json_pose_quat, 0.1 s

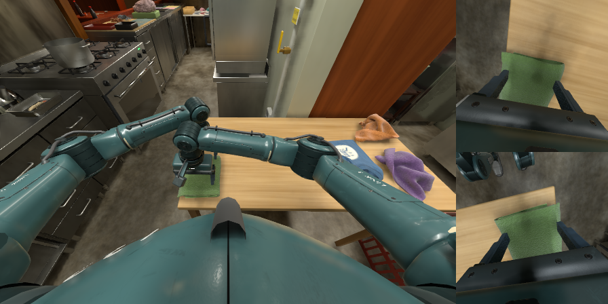R 383 109 863, -1 5 -100, 0 100 5, 98. L 497 102 865, 0 5 -100, 0 -100 -5, 92. Base. Head 0 49. Camera 107 0 1329, 66 0 -75, 0 -100 0
{"right": {"position": [0.383, 0.109, 0.863], "rotation": [0.003, 0.003, -1.000, -0.025], "gripper": 0.098}, "left": {"position": [0.497, 0.102, 0.865], "rotation": [0.025, -1.000, 0.000, 0.000], "gripper": 0.092}, "base": [0.000, 0.000, 0.000], "head": [0.001, 0.851]}

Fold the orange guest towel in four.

{"right": {"position": [0.382, 0.105, 0.886], "rotation": [-0.009, 0.032, -0.999, -0.024], "gripper": 0.093}, "left": {"position": [0.495, 0.104, 0.888], "rotation": [0.023, -0.999, -0.036, -0.013], "gripper": 0.090}, "head": [0.002, 0.851]}
